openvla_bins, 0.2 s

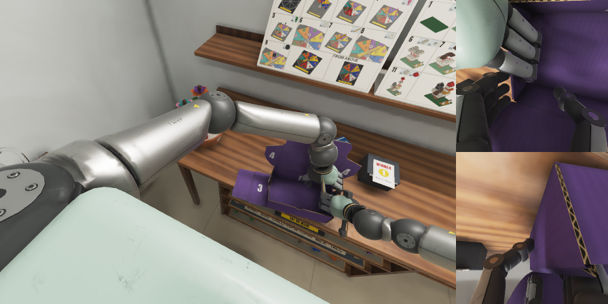R 400 178 731, 9 -6 99, -100 -4 9, 3, tips 0 -3 142, 23 21 147, 0 17 146, -23 14 145. L 359 128 716, 37 54 76, -89 -2 46, 70, tips 0 44 145, 23 -42 147, 0 -43 147, -23 -42 147. Base. Camera 1501, 0 -58 -81

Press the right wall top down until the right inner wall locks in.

128 128 128 128 128 128 0 128 128 128 128 128 128 128 128 128 128 128 128 129 128 129 124 127 130 131 128 126 128 128 129 128 128 128 128 128 130 127 128 128 128
